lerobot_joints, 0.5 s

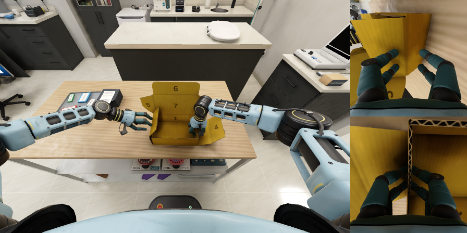R joints 71 31 -96 86 75 -73 -33, 483 -119 21, 1 1 -100, -1 100 1, 0, tips 18 -5 129, 19 7 130, -19 6 128, -19 -7 128. L joints 73 60 -100 93 136 -40 -89, 488 150 93, 12 -76 -63, 2 64 -77, 40, tips 19 29 131, 19 -28 131, -19 -29 131, -19 29 131. Torso joints 748. Base. Head 0 52. Camera 126 2 621, 61 0 -79, 0 -100 0
{"right_j1.pos": 71.3, "right_j2.pos": 31.3, "right_j3.pos": -95.8, "right_j4.pos": 86.3, "right_j5.pos": 74.5, "right_j6.pos": -73.2, "right_j7.pos": -32.7, "right_grip.pos": 0, "right_thumb_x.pos": 18.0, "right_thumb_y.pos": -5.4, "right_thumb_z.pos": 129.4, "right_index_x.pos": 18.6, "right_index_y.pos": 6.9, "right_index_z.pos": 129.8, "right_middle_x.pos": -18.6, "right_middle_y.pos": 5.6, "right_middle_z.pos": 128.3, "right_ring_x.pos": -18.6, "right_ring_y.pos": -7.0, "right_ring_z.pos": 128.5, "left_j1.pos": 72.9, "left_j2.pos": 59.7, "left_j3.pos": -100.4, "left_j4.pos": 93.1, "left_j5.pos": 136.3, "left_j6.pos": -40.2, "left_j7.pos": -88.7, "left_grip.pos": 36, "left_thumb_x.pos": 18.7, "left_thumb_y.pos": 28.7, "left_thumb_z.pos": 131.5, "left_index_x.pos": 18.6, "left_index_y.pos": -27.7, "left_index_z.pos": 130.7, "left_middle_x.pos": -18.6, "left_middle_y.pos": -28.8, "left_middle_z.pos": 131.2, "left_ring_x.pos": -18.6, "left_ring_y.pos": 28.8, "left_ring_z.pos": 131.2, "t1.pos": 747.7, "forward.pos": 0.0, "left.pos": 0.0, "turn_left.pos": 0.0, "pan.pos": -0.1, "tilt.pos": 52.1}

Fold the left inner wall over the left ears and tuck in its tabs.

{"right_j1.pos": 71.8, "right_j2.pos": 31.9, "right_j3.pos": -95.5, "right_j4.pos": 87.9, "right_j5.pos": 74.7, "right_j6.pos": -74.2, "right_j7.pos": -32.0, "right_grip.pos": 0, "right_thumb_x.pos": 19.0, "right_thumb_y.pos": 15.0, "right_thumb_z.pos": 117.7, "right_index_x.pos": 18.6, "right_index_y.pos": -24.6, "right_index_z.pos": 108.6, "right_middle_x.pos": -18.6, "right_middle_y.pos": -20.8, "right_middle_z.pos": 110.7, "right_ring_x.pos": -18.6, "right_ring_y.pos": 20.2, "right_ring_z.pos": 110.9, "left_j1.pos": 88.7, "left_j2.pos": 48.8, "left_j3.pos": -114.7, "left_j4.pos": 96.5, "left_j5.pos": 114.2, "left_j6.pos": -36.3, "left_j7.pos": -59.3, "left_grip.pos": 40, "left_thumb_x.pos": 18.7, "left_thumb_y.pos": 28.8, "left_thumb_z.pos": 131.5, "left_index_x.pos": 18.6, "left_index_y.pos": -31.6, "left_index_z.pos": 131.6, "left_middle_x.pos": -18.6, "left_middle_y.pos": -29.1, "left_middle_z.pos": 131.2, "left_ring_x.pos": -18.6, "left_ring_y.pos": 29.1, "left_ring_z.pos": 131.2, "t1.pos": 747.4, "forward.pos": 0.0, "left.pos": 0.0, "turn_left.pos": 0.0, "pan.pos": -0.1, "tilt.pos": 52.1}
